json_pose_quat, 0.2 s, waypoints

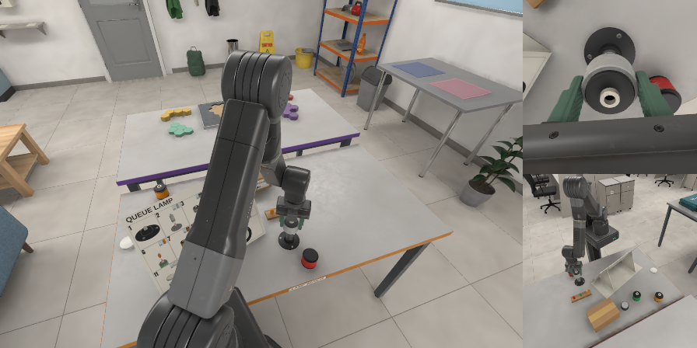R 283 -404 107, 0 0 -100, -68 -74 0, 55. Base. Head -31 43. Camera -99 -45 834, 62 -38 -68, -52 -85 0
{"arm": {"position": [0.283, -0.404, 0.107], "rotation": [0.001, 0.932, -0.363, 0.000], "gripper": 0.055}, "base": [0.000, 0.000, 0.000], "head": [-0.550, 0.750]}

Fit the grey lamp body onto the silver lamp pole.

{"arm": {"position": [0.283, -0.403, 0.104], "rotation": [0.001, 0.677, -0.736, -0.001], "gripper": 0.052}, "head": [-0.540, 0.749]}
